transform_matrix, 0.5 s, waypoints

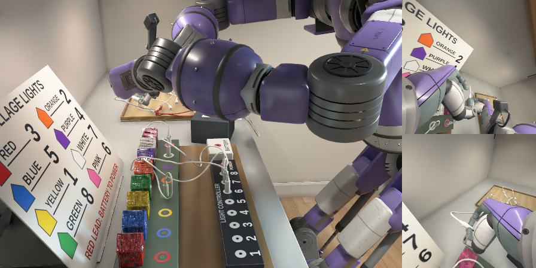R 577 -43 143, 46 15 -87, 29 -96 -1, 0, tips 18 37 105, 19 56 107, 7 44 63, -10 42 56. L 560 67 253, -19 -96 -22, -93 11 34, 13, tips 17 -27 107, 18 -67 108, 7 -44 74, -10 -40 66. Base. Camera 464 893 465, -4 -92 -40, -100 5 -1
right matrix: 0.840 0.286 0.462 0.577 0.245 -0.958 0.148 -0.043 0.485 -0.011 -0.875 0.143; gripper: 0.000; thumb: 0.018 0.037 0.105; index: 0.019 0.056 0.107; middle: 0.007 0.044 0.063; ring: -0.010 0.042 0.056
left matrix: 0.301 -0.934 -0.190 0.560 -0.265 0.109 -0.958 0.067 0.916 0.339 -0.215 0.253; gripper: 0.013; thumb: 0.017 -0.027 0.107; index: 0.018 -0.067 0.108; middle: 0.007 -0.044 0.074; ring: -0.010 -0.040 0.066
base: 0.000 0.000 0.000

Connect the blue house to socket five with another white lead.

right matrix: 0.502 0.523 0.689 0.571 0.305 -0.852 0.424 0.002 0.809 -0.003 -0.587 0.211; thumb: 0.021 0.054 0.094; index: 0.023 0.037 0.093; ring: -0.010 0.042 0.057
left matrix: 0.544 -0.819 -0.180 0.576 -0.495 -0.141 -0.857 0.026 0.677 0.556 -0.483 0.259; ring: -0.010 -0.041 0.065
